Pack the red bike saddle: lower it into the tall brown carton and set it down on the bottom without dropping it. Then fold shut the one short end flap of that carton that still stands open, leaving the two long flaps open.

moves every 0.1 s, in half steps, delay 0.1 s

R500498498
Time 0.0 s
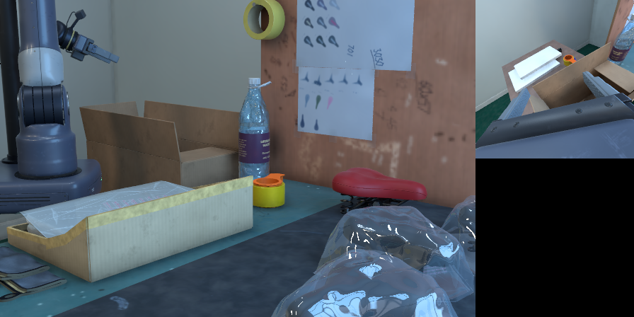C512 R404521726584544532538494408110e376454635

R511500488504504503500
R524504472509512504500
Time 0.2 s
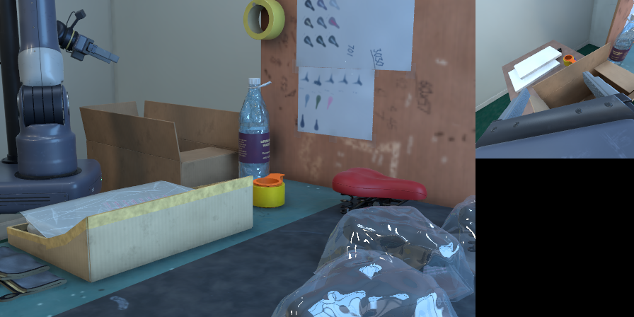C512 R405522725584544531537495407110e376454635

R539504457515522507500
R548506444516526509500
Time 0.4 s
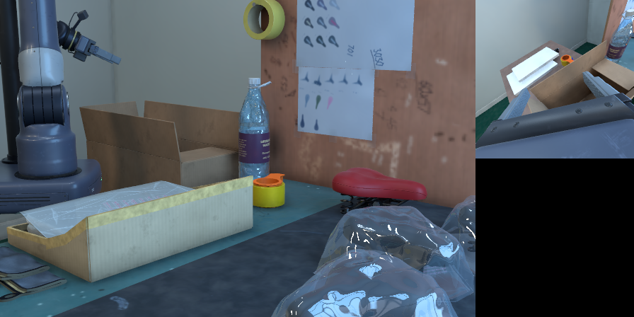C512 R409522721585545527530501405110e377454633

R555508438520530510500
R556508436520532510500
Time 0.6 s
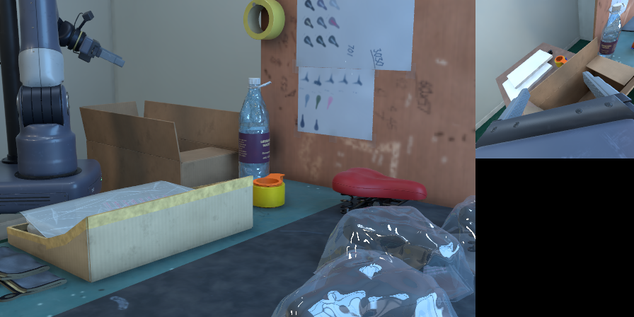C512 R415523714586546521519509402110e379453629

R555508438520532510500
R555508438520530510500
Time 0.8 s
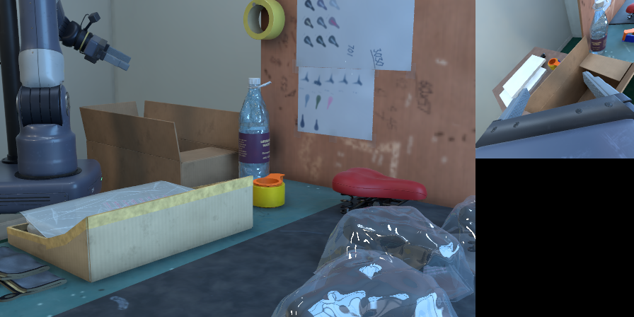C512 R421524708586549514507517402110e379453626

R553508437523530509500
R551508439523530509500
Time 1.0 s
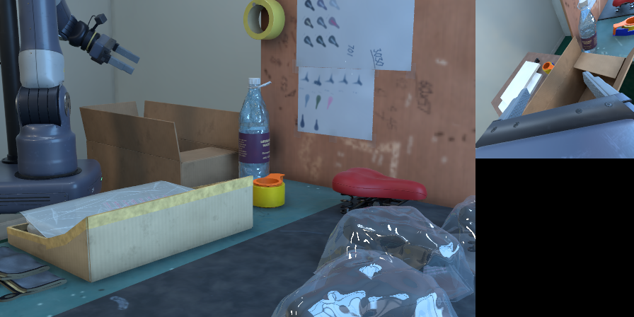C512 R428525701586551509495526403110e380453622

R551508441523530509500
R551508441523530509500
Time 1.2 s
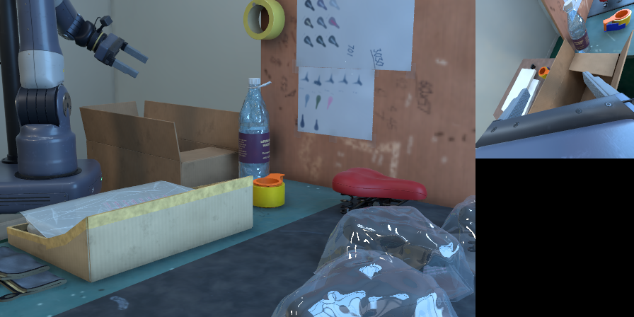C512 R433526695585553504483533407110e379453618

R548508444523530507500
R548508444525530507500
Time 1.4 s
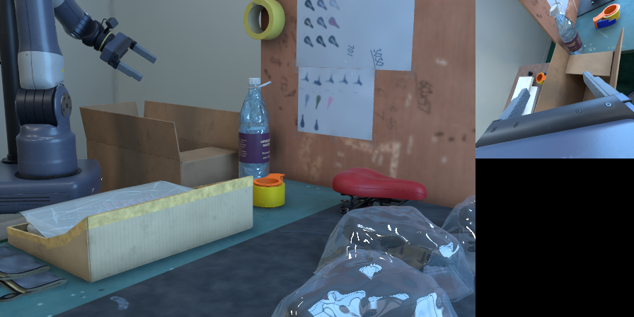C512 R439527689583556499472541413110e378453616

R547508446525528507500
R547506448525528505500
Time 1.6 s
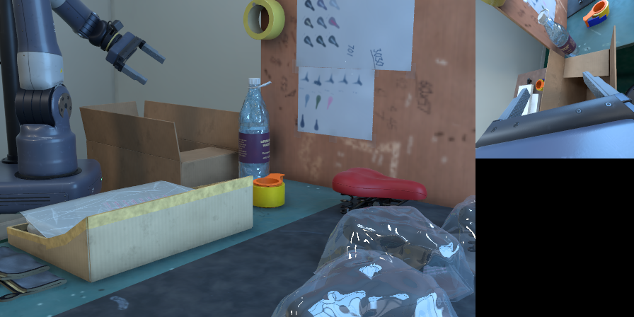C512 R444528683581558496462548421110e377454613

R545506450525528505500
R545508450525528505500
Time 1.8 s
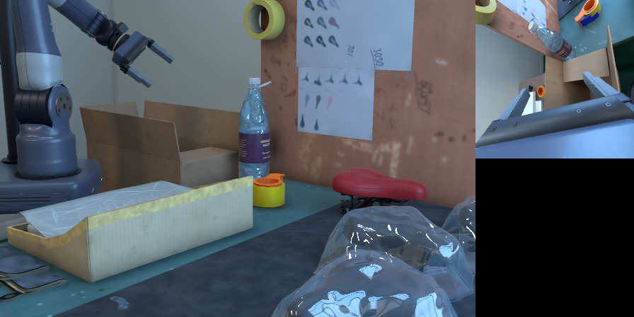C512 R450529678579561493453554430110e375454612

R545508450526528503500
R544506452526528503500
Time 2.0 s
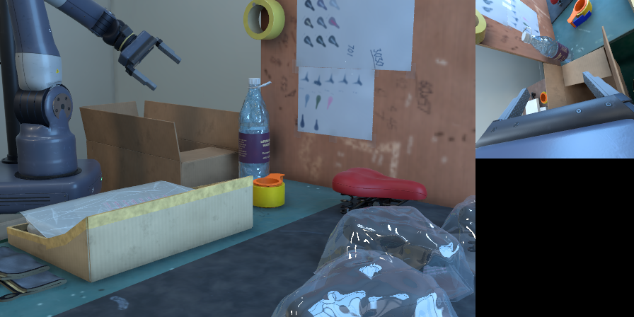C512 R455530673577563491445559441110e373454611

R542504453528528504500
R542506453528528502500
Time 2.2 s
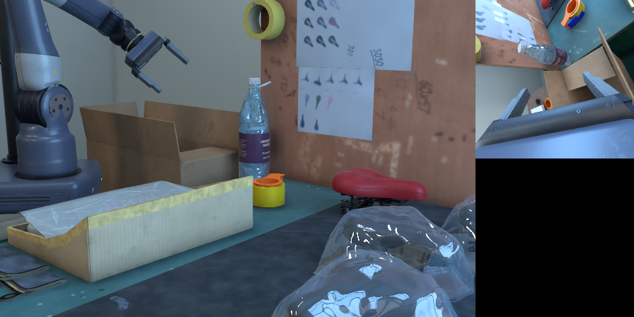C512 R459530668575565490438564454110e371454611

R542506453527526499500
R542506455527526499500
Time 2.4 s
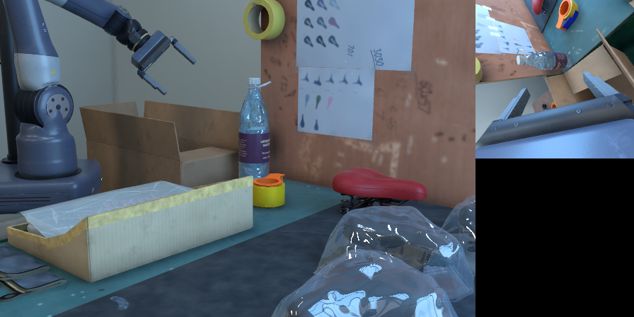C512 R464531663574566489434568467110e370454612

R542506455529528500500
R541506457529528500500
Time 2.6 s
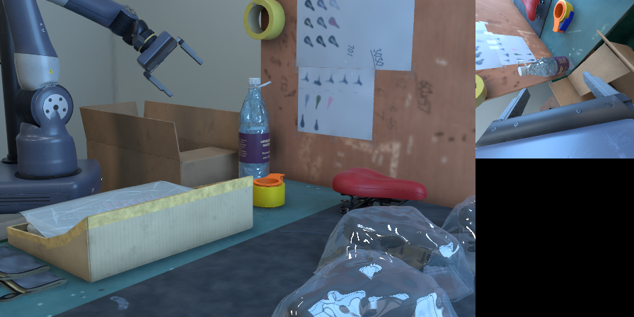C512 R469532658573568489431570481110e370454614

R541504457527526499500
R539504459527526497500
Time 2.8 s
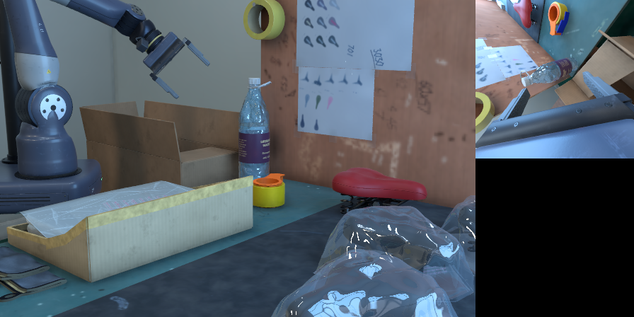C512 R474533654571569489430571496110e370454616

R539506459527526497500
R539508459527526497500
